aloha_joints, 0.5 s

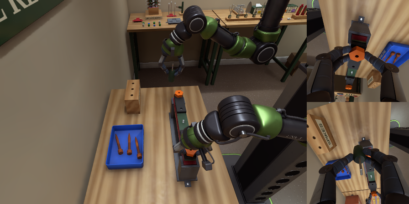R joints -8 -9 131 -10 -82 -168, 439 -189 251, 1 -1 -100, -99 11 -1, 20, tips 0 -17 144, 12 19 146, -12 20 146. L joints -2 -19 125 6 -66 -166, 404 164 175, 0 -24 -97, 99 11 -3, 27, tips 0 21 143, 12 -23 146, -12 -23 145. Torso joints 809. Base. Camera 513 455 684, 2 -72 -69, -100 1 -3
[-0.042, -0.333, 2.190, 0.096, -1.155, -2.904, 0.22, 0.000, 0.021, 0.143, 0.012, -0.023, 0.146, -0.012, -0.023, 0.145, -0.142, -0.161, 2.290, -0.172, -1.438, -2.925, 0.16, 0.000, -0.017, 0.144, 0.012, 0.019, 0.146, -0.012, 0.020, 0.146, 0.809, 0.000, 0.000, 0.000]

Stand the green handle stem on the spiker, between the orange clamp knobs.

[-0.045, -0.336, 2.192, 0.093, -1.151, -2.898, 0.10, 0.000, -0.007, 0.130, 0.012, 0.001, 0.137, -0.012, 0.001, 0.137, -0.512, -0.108, 2.254, -0.169, -1.463, -2.915, 0.04, 0.000, 0.003, 0.134, 0.012, 0.000, 0.138, -0.012, 0.000, 0.138, 0.809, 0.000, 0.000, 0.000]
